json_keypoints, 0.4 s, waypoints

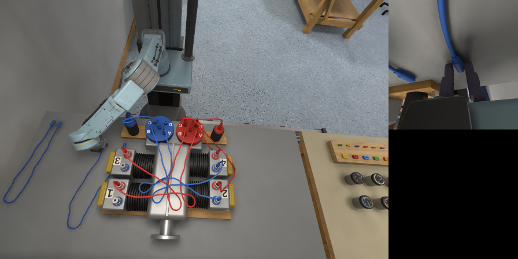R 560 -188 16, -28 2 -96, -7 -100 0, 18. Base. Camera 900 172 883, -47 7 -88, -3 99 10
{"arm": {"points": [593.6, -190.5, 131.5, 561.4, -169.6, 16.3, 558.7, -207.3, 16.4]}, "base": [0.0, 0.0, 0.000]}

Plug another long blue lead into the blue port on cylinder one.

{"arm": {"points": [644.9, -194.0, 106.9, 569.4, -170.2, 14.7, 566.7, -207.9, 14.9]}, "base": [0.0, -0.1, 0.000]}
